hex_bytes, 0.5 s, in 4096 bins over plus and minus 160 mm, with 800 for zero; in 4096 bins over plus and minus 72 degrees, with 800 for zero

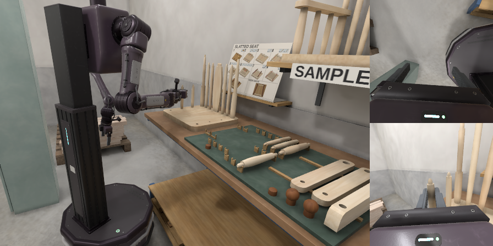R -9 238 1365, 27 -4 96, 96 0 -27, 17. L -536 588 1331, -19 97 13, 58 22 -79, 110. Base. Camera 1162, 1 32 95, 100 -3 0

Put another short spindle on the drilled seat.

7FA7FF804801809802ABF800800800800800800000800800800
